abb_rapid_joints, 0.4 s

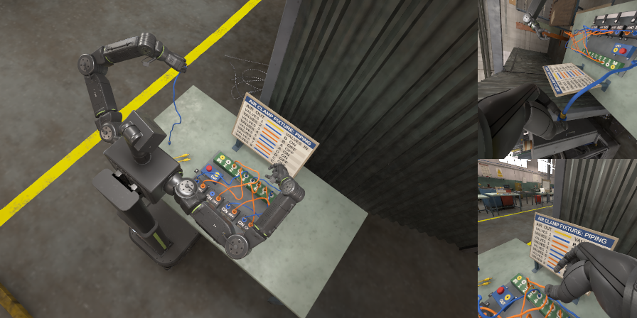R joints 80 102 -56 98 134 -81 0, 370 -422 435, -14 55 -82, 97 26 0, 14, tips 13 21 104, 13 58 105, 5 36 63, -8 34 55, -18 33 50. L joints 128 60 -88 107 118 -67 -46, 475 169 537, 58 1 -82, -2 100 0, 3, tips 13 -29 104, 13 -49 105, 6 -38 53, -9 -35 47, -18 -35 43. Torso joints 846. Base. Camera -182 -540 1652, 38 19 -90, 62 -78 10
T_ROB_R: MoveAbsJ [79.9,101.6,-56.5,98.1,133.8,-80.9,0.2], vmax, fine, tool0;
T_ROB_R: g_MoveTo 13.8;
T_ROB_R: Set_thumb [12.9,20.7,104.2];
T_ROB_R: Set_index [12.9,58.1,105.2];
T_ROB_R: Set_middle [5.4,36.1,62.5];
T_ROB_R: Set_ring [-8.4,34.3,55.4];
T_ROB_R: Set_little [-18.2,32.5,50.3];
T_ROB_L: MoveAbsJ [127.6,59.5,-87.7,106.5,117.9,-66.9,-46.3], vmax, fine, tool0;
T_ROB_L: g_MoveTo 2.5;
T_ROB_L: Set_thumb [13.0,-28.6,104.3];
T_ROB_L: Set_index [13.2,-49.4,105.3];
T_ROB_L: Set_middle [5.8,-38.0,52.9];
T_ROB_L: Set_ring [-8.6,-35.0,47.0];
T_ROB_L: Set_little [-18.3,-35.3,42.6];
Set_torso [846.4];
Set_base [0.0,0.0,0.0];

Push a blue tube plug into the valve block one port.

T_ROB_R: MoveAbsJ [79.8,101.6,-56.6,98.0,133.8,-80.8,0.1], vmax, fine, tool0;
T_ROB_R: g_MoveTo 13.7;
T_ROB_R: Set_thumb [13.0,20.7,104.2];
T_ROB_R: Set_index [13.0,58.2,105.3];
T_ROB_R: Set_middle [5.4,36.2,62.7];
T_ROB_R: Set_ring [-8.5,34.3,55.5];
T_ROB_R: Set_little [-18.1,32.5,50.3];
T_ROB_L: MoveAbsJ [120.6,56.9,-96.9,115.2,107.1,-60.4,-26.2], vmax, fine, tool0;
T_ROB_L: g_MoveTo 0.0;
T_ROB_L: Set_thumb [15.6,-55.3,91.8];
T_ROB_L: Set_index [18.8,-22.5,91.3];
T_ROB_L: Set_middle [5.8,-38.0,52.8];
T_ROB_L: Set_ring [-8.8,-35.1,47.0];
T_ROB_L: Set_little [-17.9,-35.3,42.4];
Set_base [-0.2,0.0,0.0];
